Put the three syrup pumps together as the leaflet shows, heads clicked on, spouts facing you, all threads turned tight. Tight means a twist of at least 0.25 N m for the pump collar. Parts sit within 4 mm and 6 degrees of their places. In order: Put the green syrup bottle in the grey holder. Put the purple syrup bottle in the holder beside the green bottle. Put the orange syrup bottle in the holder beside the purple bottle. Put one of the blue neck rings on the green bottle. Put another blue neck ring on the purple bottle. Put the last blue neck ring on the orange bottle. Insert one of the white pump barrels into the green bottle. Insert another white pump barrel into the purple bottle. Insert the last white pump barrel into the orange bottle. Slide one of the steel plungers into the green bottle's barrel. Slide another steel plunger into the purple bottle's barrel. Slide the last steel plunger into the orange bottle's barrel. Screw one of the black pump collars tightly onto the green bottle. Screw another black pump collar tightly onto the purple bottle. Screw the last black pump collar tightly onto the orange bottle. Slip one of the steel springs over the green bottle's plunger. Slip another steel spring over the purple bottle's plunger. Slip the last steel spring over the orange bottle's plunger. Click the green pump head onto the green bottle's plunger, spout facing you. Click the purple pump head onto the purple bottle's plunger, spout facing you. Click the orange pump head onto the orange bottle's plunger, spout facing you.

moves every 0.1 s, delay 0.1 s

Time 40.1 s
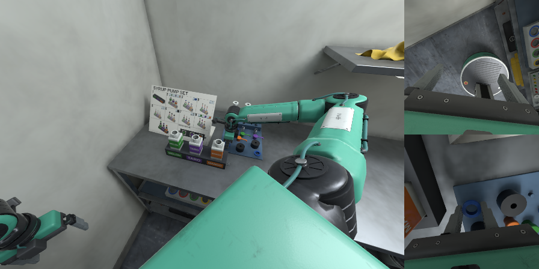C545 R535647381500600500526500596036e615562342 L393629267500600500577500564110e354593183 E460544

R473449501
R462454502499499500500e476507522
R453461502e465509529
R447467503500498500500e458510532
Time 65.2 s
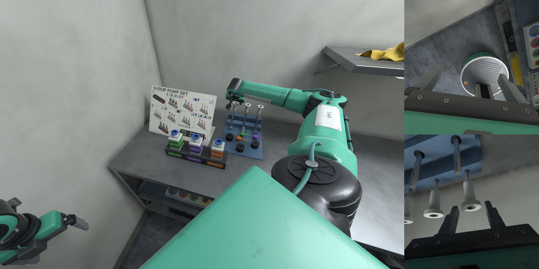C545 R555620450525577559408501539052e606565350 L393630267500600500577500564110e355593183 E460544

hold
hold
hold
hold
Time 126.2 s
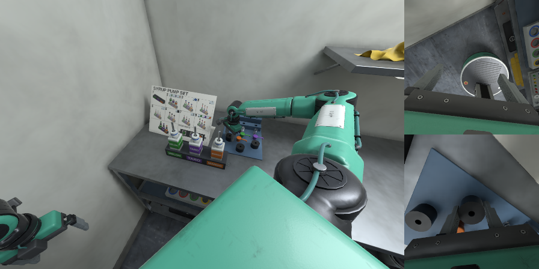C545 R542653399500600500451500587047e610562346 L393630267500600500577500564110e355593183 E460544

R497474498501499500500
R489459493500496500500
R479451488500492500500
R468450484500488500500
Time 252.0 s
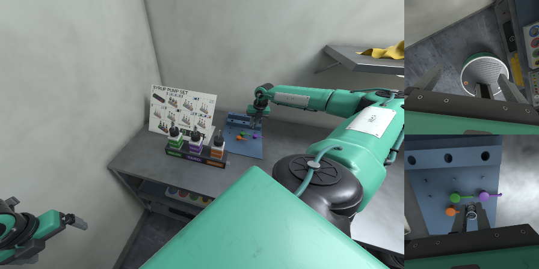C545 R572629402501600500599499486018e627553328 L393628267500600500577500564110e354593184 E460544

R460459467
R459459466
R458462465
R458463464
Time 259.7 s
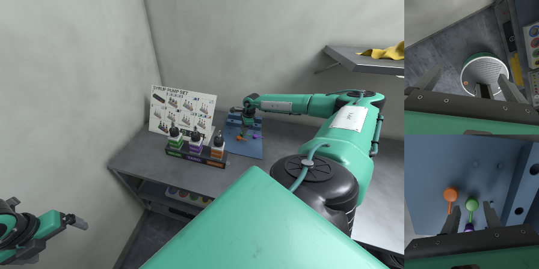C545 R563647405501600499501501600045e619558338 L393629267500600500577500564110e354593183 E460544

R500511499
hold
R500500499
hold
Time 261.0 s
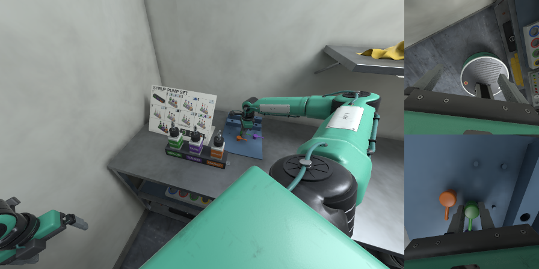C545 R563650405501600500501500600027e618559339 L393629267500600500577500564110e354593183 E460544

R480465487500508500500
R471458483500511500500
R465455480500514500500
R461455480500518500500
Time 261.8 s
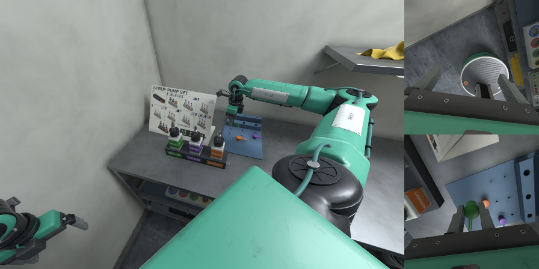C545 R536617393501600500548500588027e616559342 L393629267500600500577500564110e354593183 E460544

R453463485500535501500
R450466485500534500500
R448470484499531500500
R446473483500528500500e454500530
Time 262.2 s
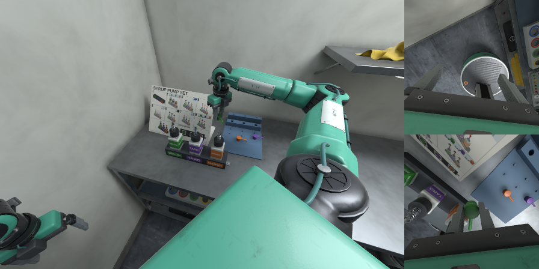C545 R515602387501600500584499554027e604560352 L393629267500600500577500564110e354593183 E460544

R445477484500524500500e454498527
R443480483500521500500e449496526
R443483482500518500500
R443486483500516501500
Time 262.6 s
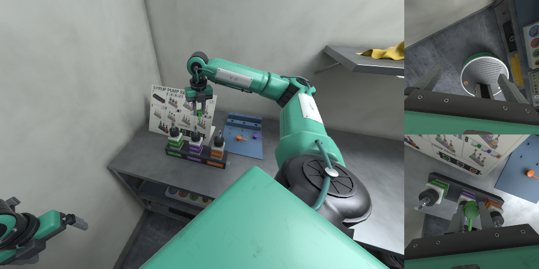C545 R492593380501600500597499523027e584559364 L393629267500600500577500563110e354592183 E460544

R443489483500514501500
R448494484500512500500
R455499486500511500500e457489507 Le500500500
R471505491500507501500e475490504
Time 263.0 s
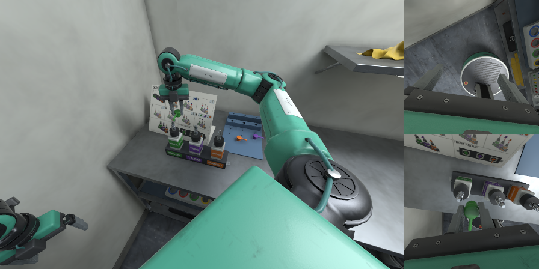C545 R469589374501600499600499504027e561557370 L393629266500600500577500564110e355592183 E460544

R487508495501504501500e488497501 Le501501502
R498508498e496503501
hold
hold
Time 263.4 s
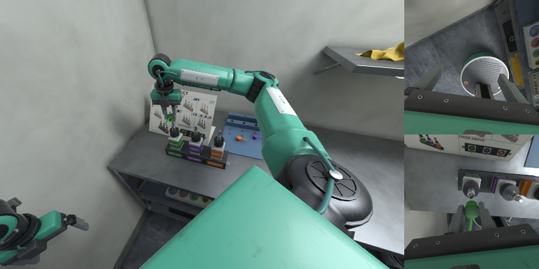C545 R463593372501600500600499498027e555557371 L393630266500600501577500564110e355594183 E460544

hold
R500499499
hold
R501499499
hold
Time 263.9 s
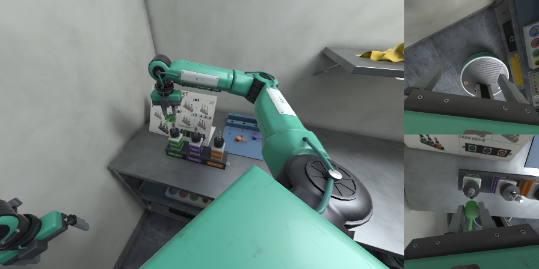C545 R463594372500600500600500498027e555557371 L393630266500600500577500564110e355593183 E460544

hold
R501499500
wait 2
R501504501
R502508504
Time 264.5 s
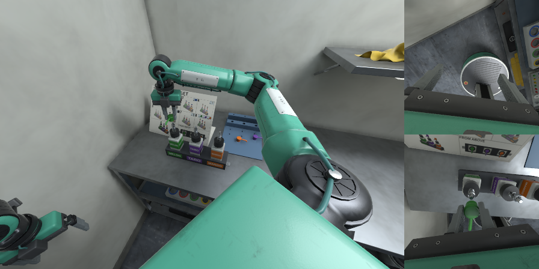C545 R463594372500600500600500498027e555557371 L393630266500600500577500564110e355593183 E460544

R502510505
R501509505500501500500
R501508502
R501507500
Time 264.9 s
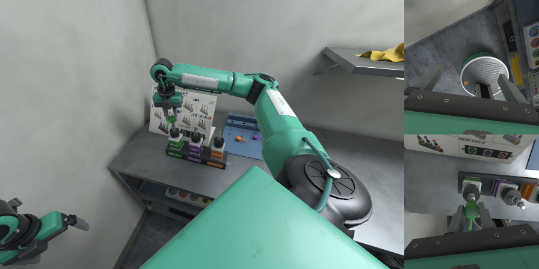C545 R463598374501600500600499498027e556559371 L393630266500600500577500564110e355593183 E460544

R501507499
R501508500
R501507500
hold
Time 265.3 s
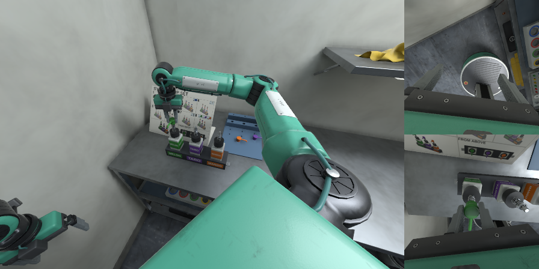C545 R463601375500600500600500497027e556560371 L393630267500600501577500564110e355593183 E460544

hold
R501508500
R501512500
R502515501
R502516501500500499500
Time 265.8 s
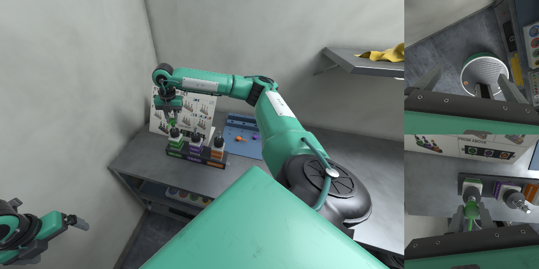C544 R463602375500600500600500497027e556560372 L393630267500600501577500564110e355593184 E460544

R502515501
hold
hold
R502511501
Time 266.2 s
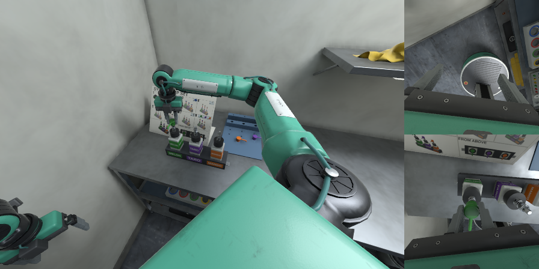C544 R463602376500600501600500497027e555561372 L393630267500600501577500564110e355593184 E460544

R502506500
R501503499
R501499499500500500517
hold
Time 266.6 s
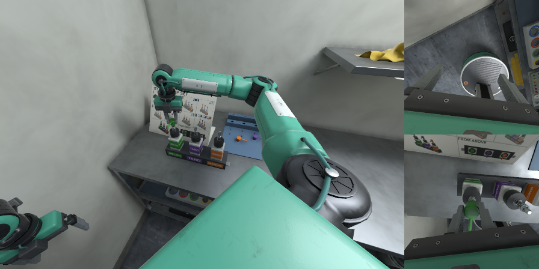C545 R463602375501600500600499497027e555560371 L393630267500600500577500563110e355593183 E460544

hold
R501498498
R501496498
R501488499
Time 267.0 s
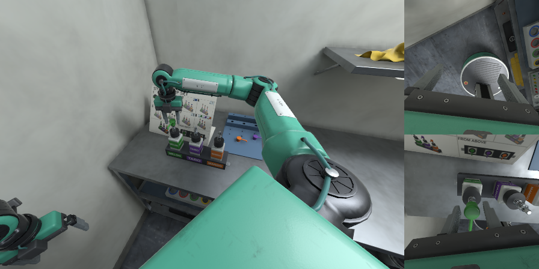C545 R463602375501600500600499497044e556561371 L393630266500600501577500563110e355593183 E460544

R503480500
R512477501500499500500
R525480504500498500500
R543486508500497500500
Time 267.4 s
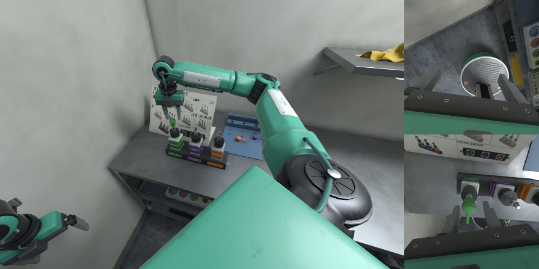C545 R467594375501600500600499498044e557558371 L393630266500600500577500564110e355593183 E460544

R557493511500495500500
R563503512500494500500
R563512513500493500500
R561520513500491499500
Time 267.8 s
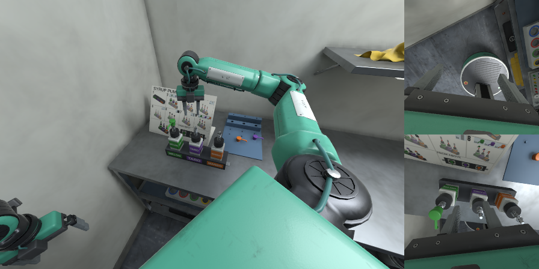C545 R490593380500600500600500506044e577558366 L393630266500600501577500564110e355593183 E460544

R558524512500490499500
R557528511500490500500
R557531511500489500500
R555533511500488500500
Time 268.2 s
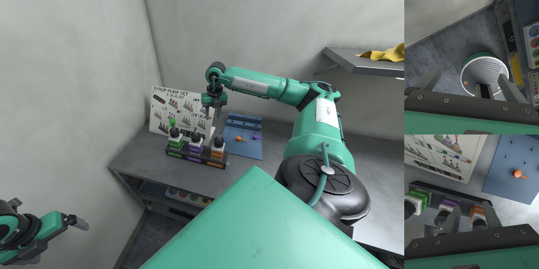C545 R515605386500600500598500520044e600560355 L393630267500600500577500564110e355593183 E460544

R555533510500488500500
R555533510500488500500
R555533511501488500500
R555533511501487500500
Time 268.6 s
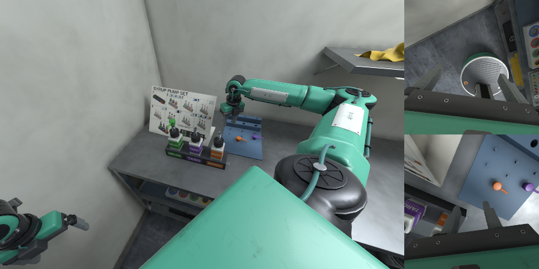C545 R538619391500600500593500537044e615558342 L393630267500600500577500564110e355593183 E460544

R555532510500487499500
R555532510500486499500
R554532510500486500500e513496484
R554532509500487500500e511498486
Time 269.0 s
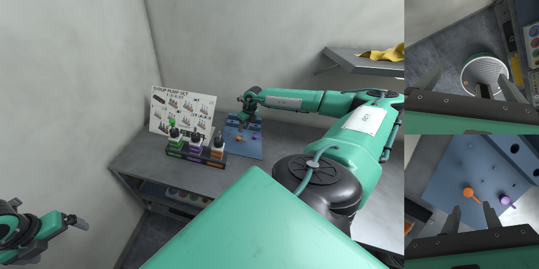C545 R561634396501600500584500555044e624554332 L393630267500600500577500564110e355593183 E460544

R551529509501487500500
R540523507501490500500
R527515504500493500500
R513506502
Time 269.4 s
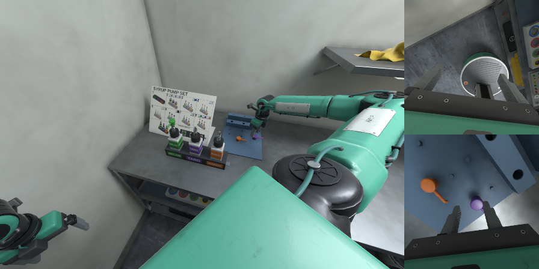C545 R580646400500600500574500568044e627553327 L393630267500600500577500564110e354593183 E460544

hold
R500499499501500499500
hold
hold
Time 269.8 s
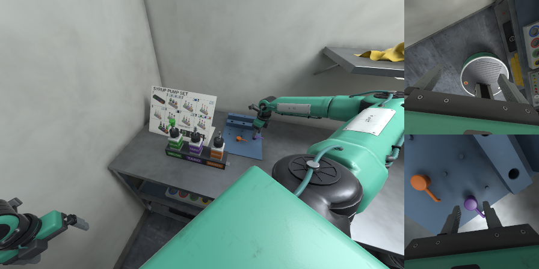C545 R583647400501600500572499569044e627553327 L393630267500600500577500564110e354593183 E460544

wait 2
R499499498
hold
R499498498
hold
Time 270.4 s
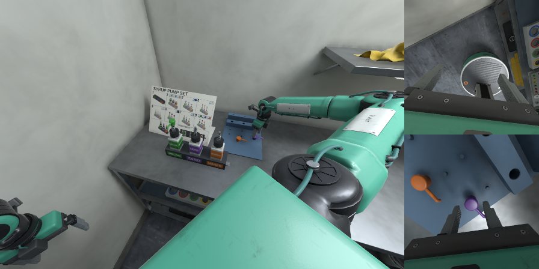C545 R582647400501600500572499569044e627553327 L393630267500600500577500564110e354593183 E460544

hold
R500499499
R500505499
R500514499500499501500
R500518499
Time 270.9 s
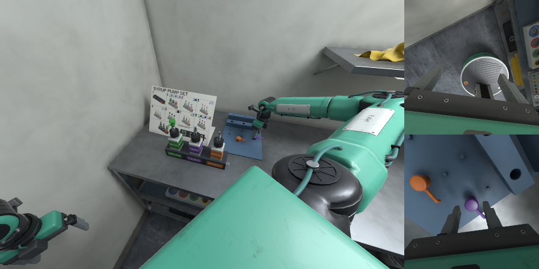C545 R582649400501600500572499569044e627553328 L393630267500600500577500564110e354593183 E460544

R500514499
R500508498
hold
hold
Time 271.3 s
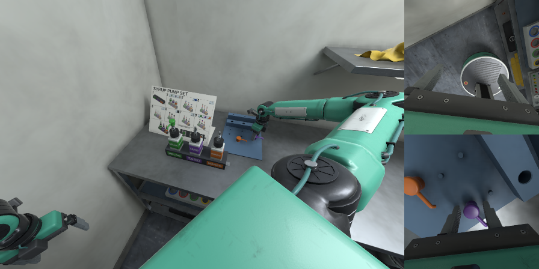C545 R583654400500600500571500570044e626554329 L393630267500600500577500564110e354593183 E460544

R500498499501500500473
hold
hold
hold
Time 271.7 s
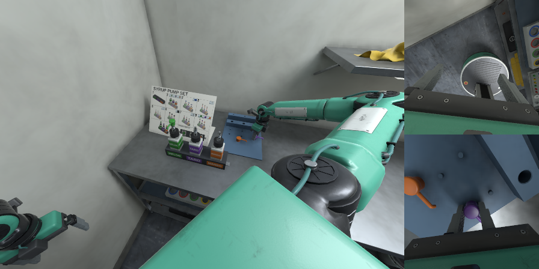C545 R583654400500600501572500570028e626554329 L393630267500600500577500564110e354593183 E460544

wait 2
R499490498
R496480497500501500500
R487469493500503500500
R477462488500506500500
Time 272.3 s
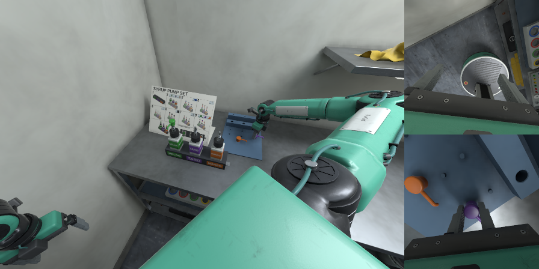C545 R582650400500600501572500570028e627553328 L393630267500600500577500564110e354593183 E460544

R467456483499510500500
R462452481499513500500e501503499
R458453480499518500500e499505502
R456455480500524500500e495505508
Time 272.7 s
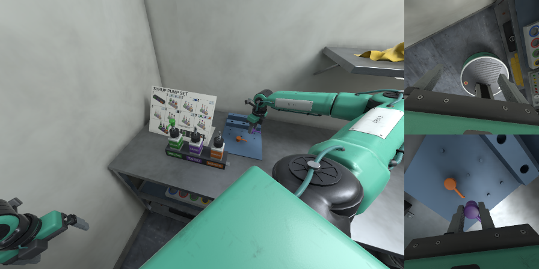C545 R569633394500600500581500559028e628552325 L393630267500600500577500564110e354593183 E460544

R454457480500530500500
R454457480499534500500
R452459479499537500500
R451461479499538500500
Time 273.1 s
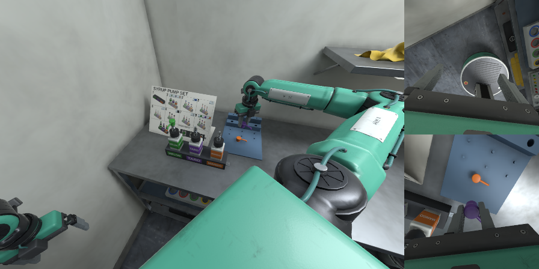C545 R550614386501600501598499521028e625554330 L393630267500600500577500564110e354593183 E460544

R449464479500538500500
R448467479500536500500
R445471479500532500500
R442475479499528501500e454501539 Le500499501
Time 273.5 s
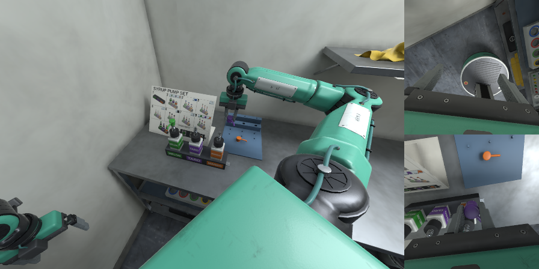C545 R529599378501600501595499468028e614557343 L393630267500600500577500564110e355593183 E460544

R440481480500523501500e449499538
R440486480500518500500e446498536
R444494481500515500500
R451500484500512500500
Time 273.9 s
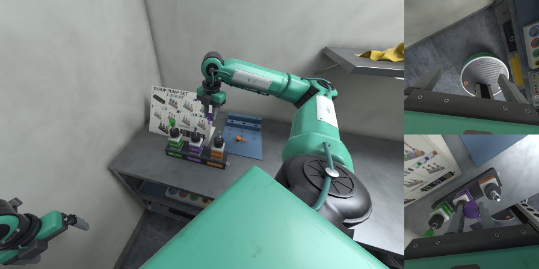C545 R504591370501600500578499438028e594557359 L393630267500600500577500563110e355593183 E460544

R468507489500508501500
R485511494500504501500
R496508497
hold
